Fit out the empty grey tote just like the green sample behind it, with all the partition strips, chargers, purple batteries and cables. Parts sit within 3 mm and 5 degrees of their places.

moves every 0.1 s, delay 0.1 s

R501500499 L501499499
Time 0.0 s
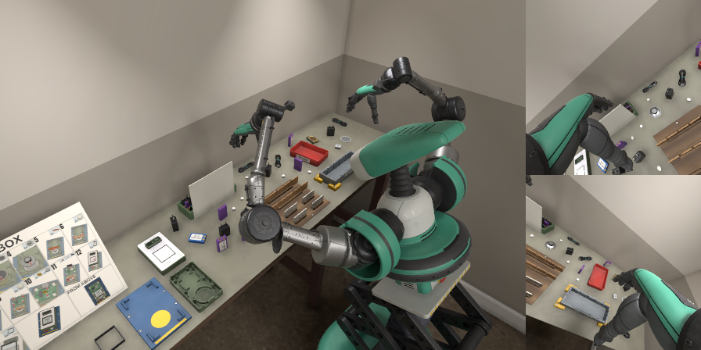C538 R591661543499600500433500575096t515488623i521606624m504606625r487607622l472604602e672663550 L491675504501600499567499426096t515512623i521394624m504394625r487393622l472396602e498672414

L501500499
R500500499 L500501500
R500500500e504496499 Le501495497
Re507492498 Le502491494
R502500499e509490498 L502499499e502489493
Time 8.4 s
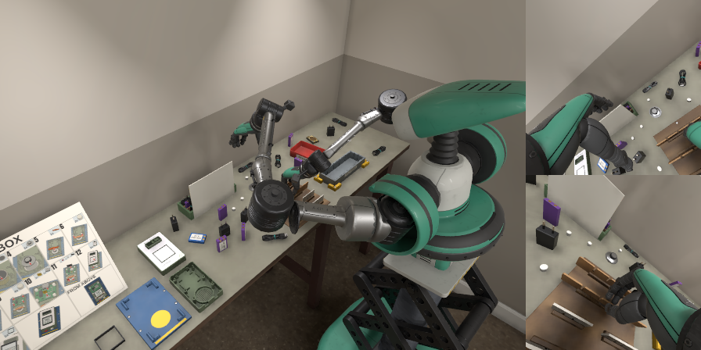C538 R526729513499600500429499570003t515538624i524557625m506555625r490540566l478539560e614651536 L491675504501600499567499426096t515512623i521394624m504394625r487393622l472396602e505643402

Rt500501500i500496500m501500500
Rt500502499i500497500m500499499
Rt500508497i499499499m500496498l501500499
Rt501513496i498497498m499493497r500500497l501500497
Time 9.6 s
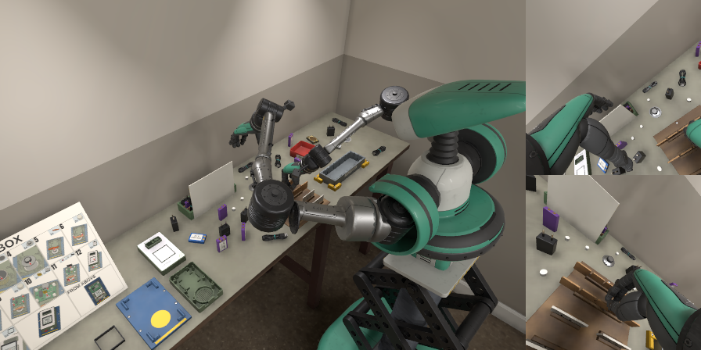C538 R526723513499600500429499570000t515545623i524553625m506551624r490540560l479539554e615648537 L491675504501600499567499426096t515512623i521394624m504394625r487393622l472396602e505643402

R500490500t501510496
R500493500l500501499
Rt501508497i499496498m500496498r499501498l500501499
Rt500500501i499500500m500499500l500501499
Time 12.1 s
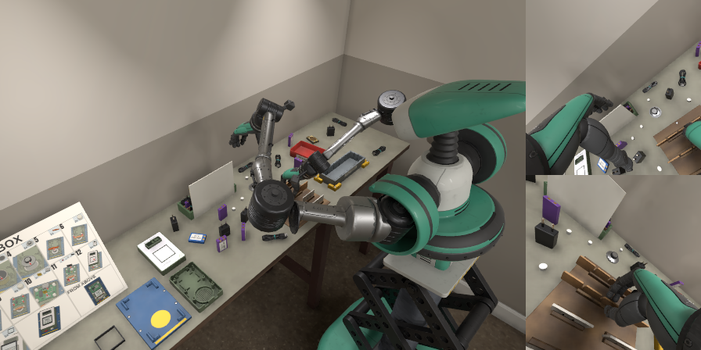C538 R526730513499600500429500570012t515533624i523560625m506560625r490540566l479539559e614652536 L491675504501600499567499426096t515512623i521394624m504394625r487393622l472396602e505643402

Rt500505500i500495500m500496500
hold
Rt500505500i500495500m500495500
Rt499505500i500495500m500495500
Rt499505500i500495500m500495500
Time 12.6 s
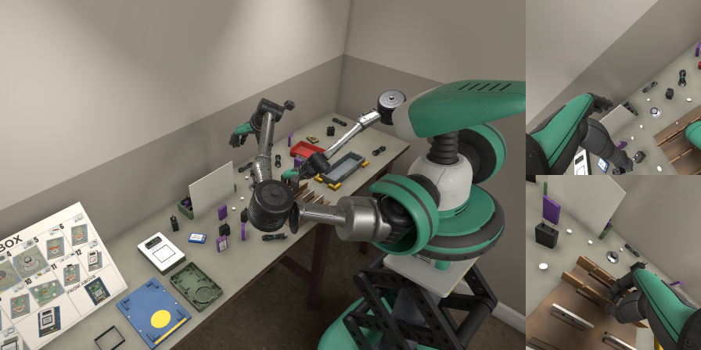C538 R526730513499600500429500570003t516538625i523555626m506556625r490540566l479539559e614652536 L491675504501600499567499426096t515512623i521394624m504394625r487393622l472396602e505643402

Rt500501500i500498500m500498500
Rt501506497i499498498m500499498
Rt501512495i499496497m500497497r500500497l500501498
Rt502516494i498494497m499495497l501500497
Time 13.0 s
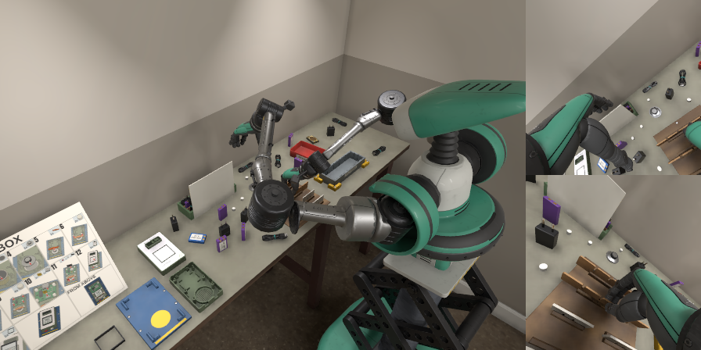C538 R526730513499600500429500570000t515539624i524554625m506554625r490540565l479539559e614652536 L491675504501600499567499426096t515512623i521394624m504394625r487393622l472396602e505643402

Rt501514495r500500497
R500497500i498493497r500500497l501501497
R500492500t501512495i499492497m500494497r500500497l501500497
R501488500
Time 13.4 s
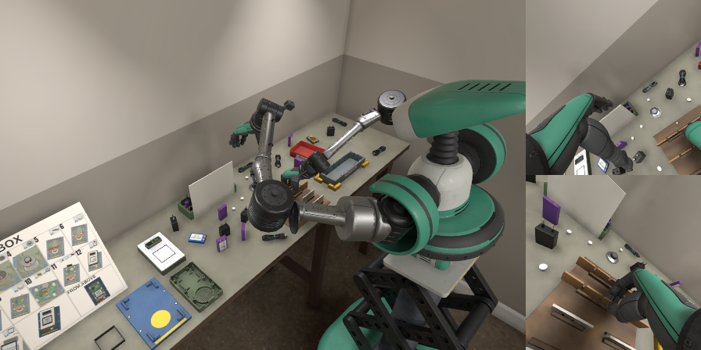C538 R526730513499600500429500570000t515541624i523554625m506554625r490540562l479539556e614652536 L491675504501600499567499426096t515512623i521394624m504394625r487393622l472396602e505643402

R501485499r500501497l500500498
R501483499
R500484500
R500487500t502513496i498494498r500501498l500501498
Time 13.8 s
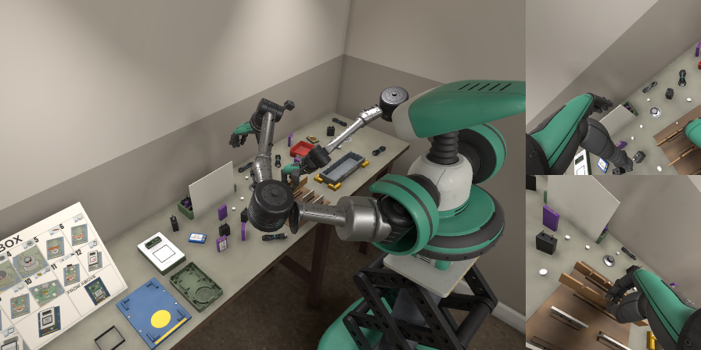C538 R526723513499600500428500570000t515540624i524553625m506554625r490541559l479540553e615649537 L491675504501600499567499426096t515512623i521394624m504394625r487393622l472396602e505643402

R501491499
R501494499
Rr499501499l500501499
hold
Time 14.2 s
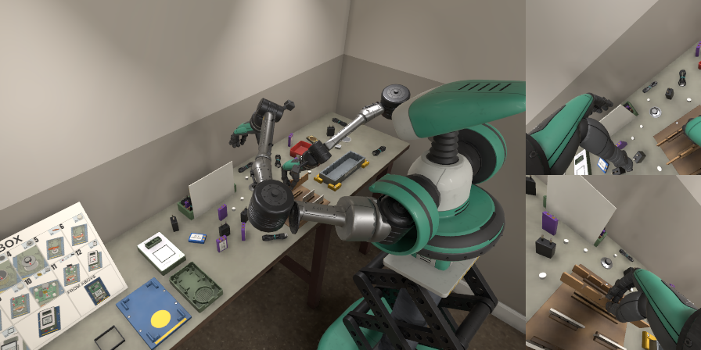C538 R526720513499600500429500570000t515540624i523554625m506554625r490541557l479540551e616647537 L491675504501600499567499426096t515512623i521394624m504394625r487393622l472396602e505643402

hold
R507491505
R515485511
R526487522501501500500
R537493531
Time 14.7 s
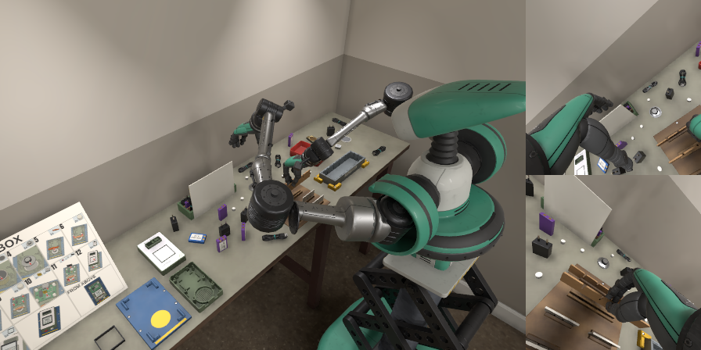C538 R528717516499600500428499570000t515540624i523554625m506554625r490542557l478541551e619645539 L491675504501600499567499426096t515512623i521394624m504394625r487393622l472396602e505643402

R545495537500500501500
R548496540
R550496541500500501500e561495515
R550496540e564497510
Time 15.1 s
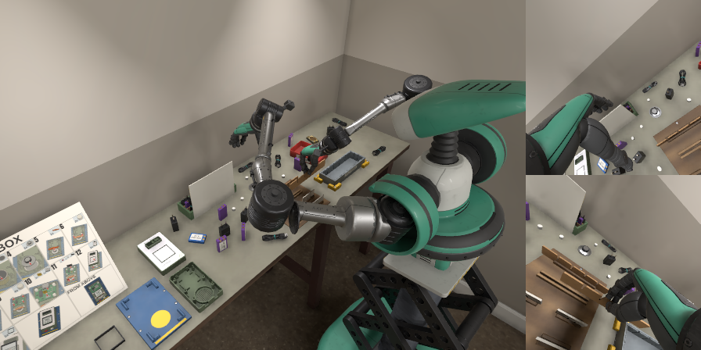C538 R546714531498600501429498570000t515540624i523554625m506554625r490542557l478541551e640643548 L491675504501600499567499426096t515512623i521394624m504394625r487393622l472396602e505643402

R549495540
R547495540500500501500
R545496537
R541498534
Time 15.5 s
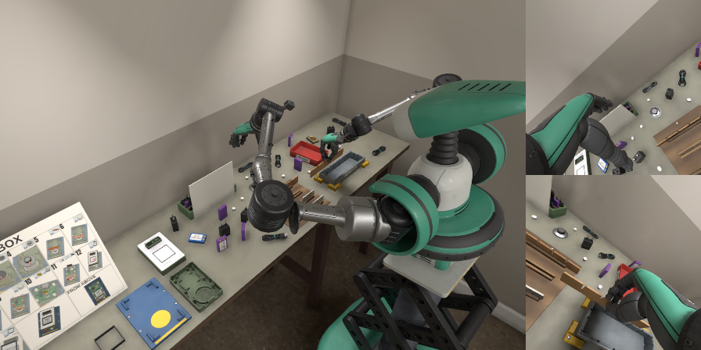C538 R568712549496600501429496570000t515540624i523554625m506554625r490542557l478541551e668644550 L491675504501600499567499426096t515512623i521394624m504394625r487393622l472396602e505643402

R533504528501501500500
R524509521
R513514512
R504516505
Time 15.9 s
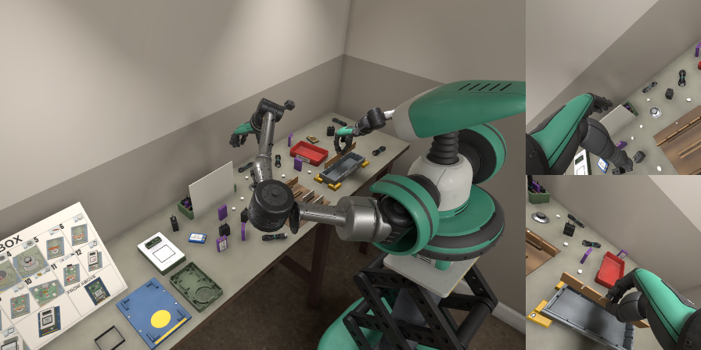C538 R582714561495600502429495571000t515540624i523554625m506554625r490542557l478541551e686649546 L491675504501600499567499426096t515512623i521394624m504394625r487393622l472396602e505643402

R501511500
hold
hold
hold
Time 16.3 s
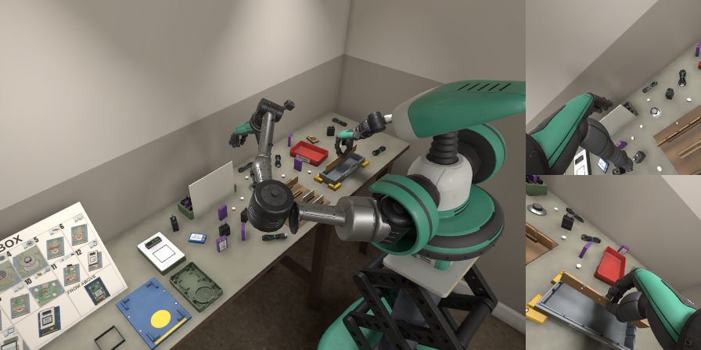C538 R583719563496600502430495571000t515540624i523554625m506554625r490542557l478541551e686651546 L491675504501600499567499426096t515512623i521394624m504394625r487393622l472396602e505643402

R500500500
R500503500500499501500
R501505500
R502505499
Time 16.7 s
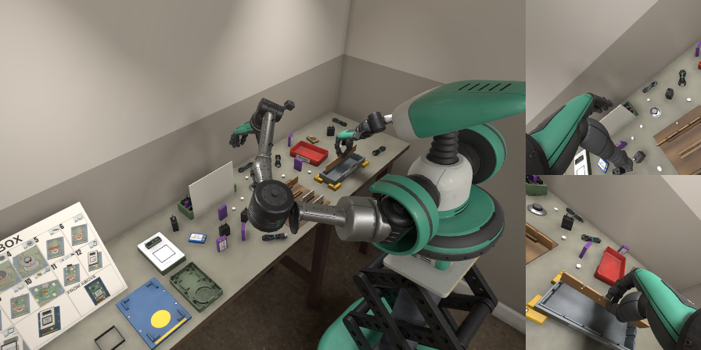C538 R583719563495600502429495570000t515540624i523554625m506554625r490542557l478541551e686651546 L491675504501600499567499426096t515512623i521394624m504394625r487393622l472396602e505643402

R501504499
R500503499
R500503499i499492497r500501499e497497501
R501503499
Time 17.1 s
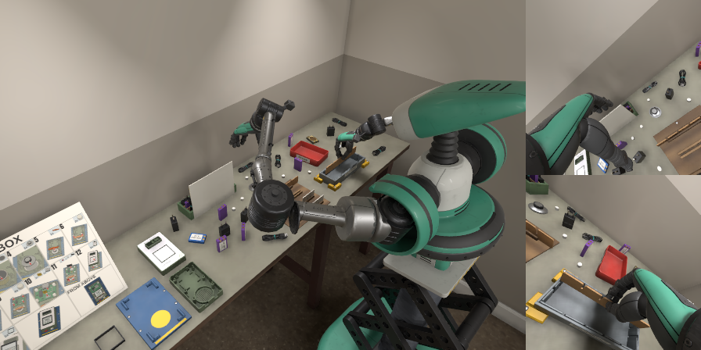C538 R584721563495600502429495570000t515540624i523554625m506554625r490542557l478541551e686652546 L491675504501600499567499426096t515512623i521394624m504394625r487393622l472396602e505643402

R501502500
R501503500
R501504500
R501506499 L501500500
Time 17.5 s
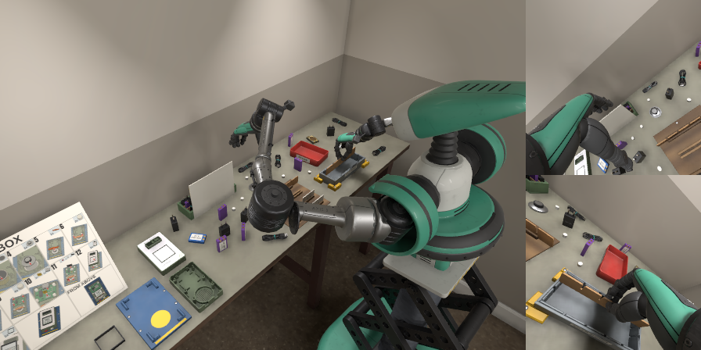C538 R583723563495600502429495570000t516540624i524553625m506554625r490543556l478541551e686651547 L491675504501600499567499426096t515512623i521394624m504394625r487393622l472396602e505643402

R501508500
R501509500
R501506500
R501505500
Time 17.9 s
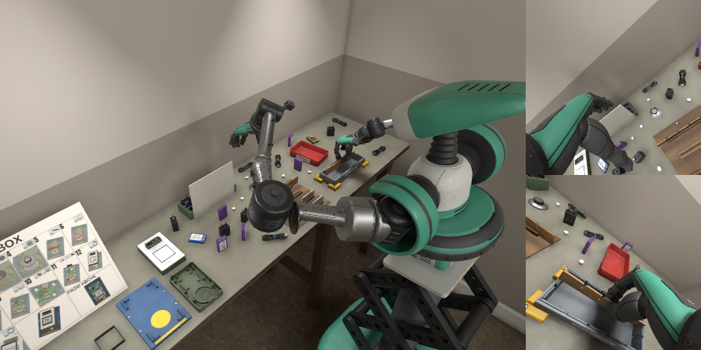C538 R583725563495600502429495570000t516540624i524553625m507554625r490543556l478541551e685652547 L491675504501600499567499426096t515512623i521394624m504394625r487393622l472396602e505643402

R501506500
R501506500
R501507500
R501499500500500500500
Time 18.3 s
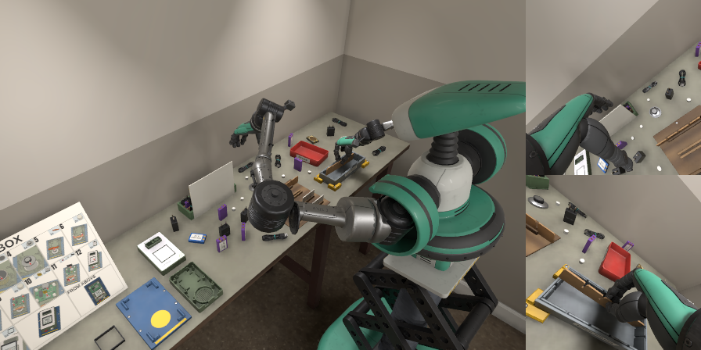C538 R583727563494600503429494570000t516540624i524553625m506554624r490543556l478541551e685652547 L492675504501600499567499426096t515512623i521394624m504394625r487393622l472396602e505643402

hold
hold
hold
hold
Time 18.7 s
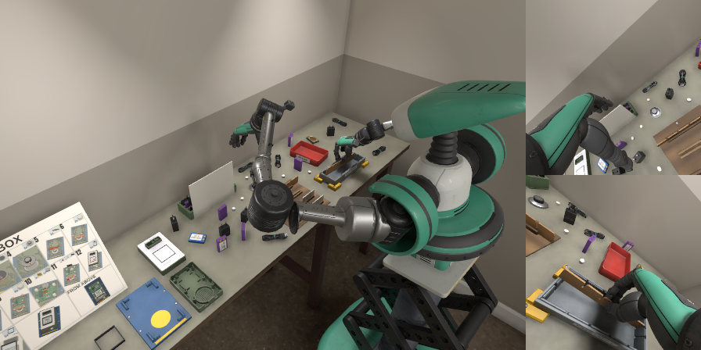C538 R583727563495600502429494570000t516540624i524553625m506554624r490543556l478541551e685653547 L491675504501600499567499426096t515512623i521394624m504394625r487393622l472396602e505643402

hold
R501495499
R501490499
R501486500
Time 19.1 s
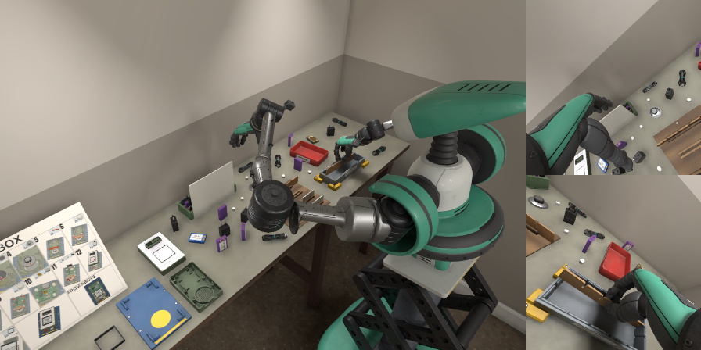C538 R583725563495600502429494570000t516540624i524553625m506554624r490543556l478541551e686652547 L491675504501600499567499426096t515512623i521394624m504394625r487393622l472396602e505643402

R500484499
R500485499
R500487499t503513495m499495498
R500490499
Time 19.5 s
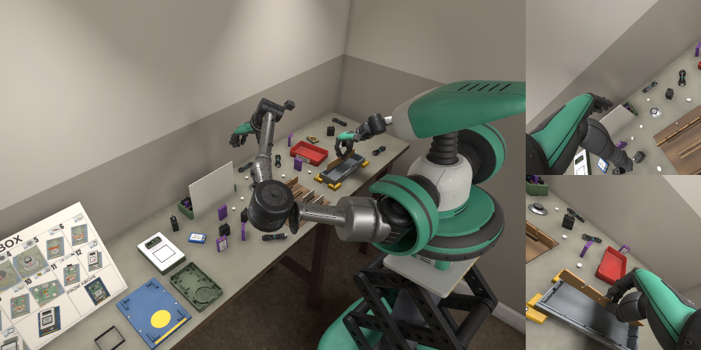C538 R584720563494600502429494570000t516540624i524553625m506554624r490543556l478541551e687651546 L491675504501600499567499426096t515512623i521394624m504394625r487393622l472396602e505643402

R501492499
R501495500
hold
hold
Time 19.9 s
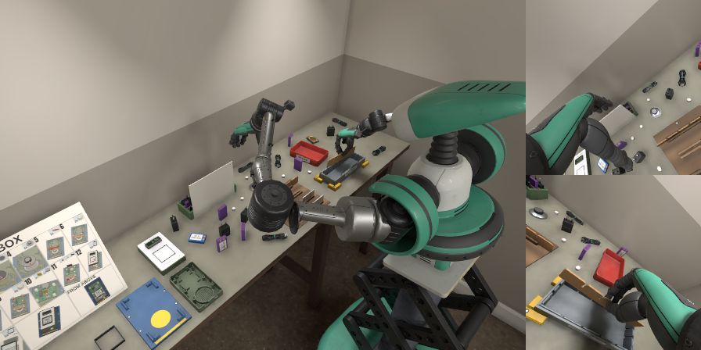C538 R584717563494600502429494570000t516540624i524553625m506554625r490543556l478541551e688650546 L491675504501600499567499426096t515512623i521394624m504394625r487393622l472396602e505643402

hold
R501503499504501497500
R500506499508501494500
R499508498509502493500
